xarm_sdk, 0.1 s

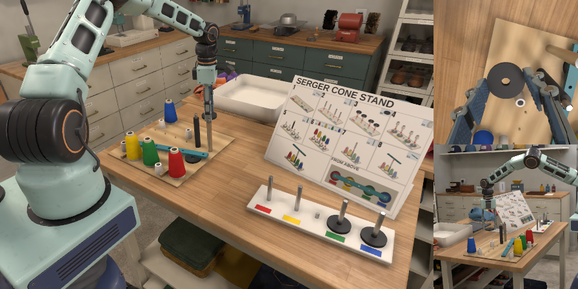R 627 119 118, 0 0 -100, -86 -51 0, 57. Base. Camera -137 -479 597, 67 50 -54, 58 -81 -3
arm.set_servo_cartesian([627.3, 118.5, 117.8, -179.7, 0.0, -59.5])
arm.set_gripper_position(348)
base.move(0.0, 0.0, 0.0)

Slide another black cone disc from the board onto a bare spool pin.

arm.set_servo_cartesian([628.0, 56.2, 123.5, -179.9, -0.2, -59.6])
arm.set_gripper_position(262)
base.move(0.0, -0.1, 0.0)
